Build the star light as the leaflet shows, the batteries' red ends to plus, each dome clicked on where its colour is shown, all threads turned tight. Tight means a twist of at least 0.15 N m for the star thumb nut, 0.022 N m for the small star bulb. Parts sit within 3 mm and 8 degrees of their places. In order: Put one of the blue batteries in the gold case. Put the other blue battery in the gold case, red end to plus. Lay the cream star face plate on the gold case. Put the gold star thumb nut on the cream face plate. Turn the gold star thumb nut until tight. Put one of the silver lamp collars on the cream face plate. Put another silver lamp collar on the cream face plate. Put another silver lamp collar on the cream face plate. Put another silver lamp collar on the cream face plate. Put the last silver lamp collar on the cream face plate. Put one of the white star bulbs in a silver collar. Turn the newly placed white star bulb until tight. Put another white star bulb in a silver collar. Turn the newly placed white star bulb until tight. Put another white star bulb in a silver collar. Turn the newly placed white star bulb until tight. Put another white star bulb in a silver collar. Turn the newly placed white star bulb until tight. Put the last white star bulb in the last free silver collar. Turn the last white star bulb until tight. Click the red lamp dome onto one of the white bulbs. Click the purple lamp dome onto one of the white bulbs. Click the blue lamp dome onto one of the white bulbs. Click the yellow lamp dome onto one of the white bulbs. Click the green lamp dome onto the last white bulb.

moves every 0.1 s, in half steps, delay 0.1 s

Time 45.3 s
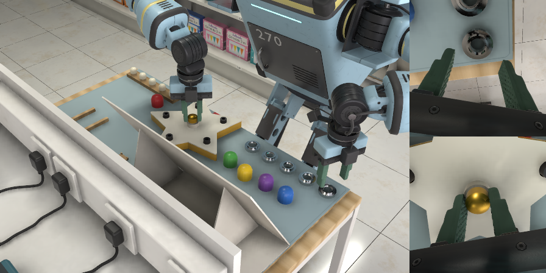C539 R484690506500600500600500503027e443611567 L570690445500600500593500538055e646624443

hold
hold
R498500500500550500500
R498500500500600500500
R498500500502620500500e502490500
R498500500502620500500
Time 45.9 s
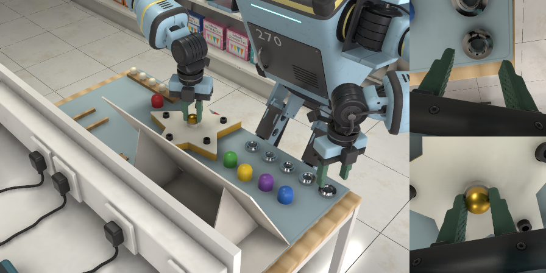C539 R484690506500600500591500458027e443610567 L570690445500600500593500538055e646624443

R498500500502622500500e505484497
R498500500502622500500
R496500501502622500500
R496500501502622500500e502486500
R496500501502622500500
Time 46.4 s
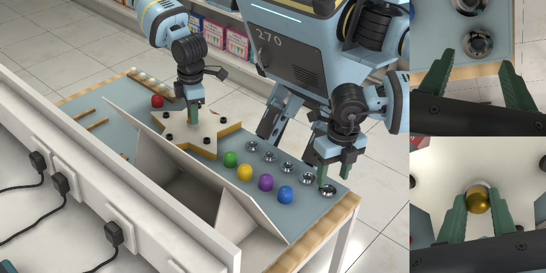C539 R484690506501600500503500400027e444607567 L570690445500600500593500538055e646624443

R496500501502622500500
R496500501502622500500e506482499
R496500501502622500500
R498500500504622499500e511478493
R498500500504622499500
